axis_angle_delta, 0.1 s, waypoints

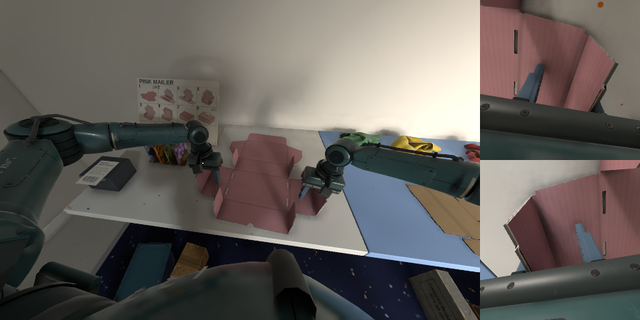R 484 -143 23, 0 10 -99, 0 99 10, 45. L 486 221 23, 0 -10 -99, 0 99 -10, 46. Base. Head 13 42. Camera 111 19 493, 72 17 -67, 23 -97 0

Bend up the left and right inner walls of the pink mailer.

right position: 0.0 0.8 1.0; rotation: 0.98 -0.17 0.02 1.4; gripper: 4.4
left position: 0.0 -0.7 0.9; rotation: -0.96 -0.04 -0.26 1.1; gripper: 4.4
base: -0.1 0.0 0.0
head: 0.2 -0.1
